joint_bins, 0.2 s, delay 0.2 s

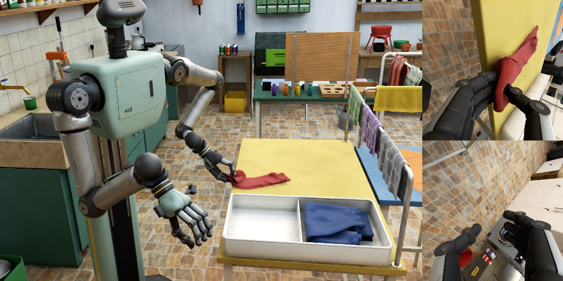R joints 7 5 -7 125 40 -90 -32, 579 -263 222, 66 0 -75, 75 0 66, 40, tips 0 -30 145, 23 28 147, 0 28 147, -23 28 147. L joints -11 75 -91 125 77 -33 -129, 238 404 22, 69 21 -70, 67 18 72, 9, tips 0 27 144, 23 1 145, 0 0 146, -23 3 145. Torso joints 816. Base. Camera 1162 -954 869, -56 74 -37, 81 59 -4

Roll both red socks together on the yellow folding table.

128 128 128 128 128 128 128 80 128 128 128 128 128 128 128 128 128 128 128 128 132 139 129 136 112 121 137 0 128 127 128 128 128 128 128 128 128 128 128 128 128 128 128 128
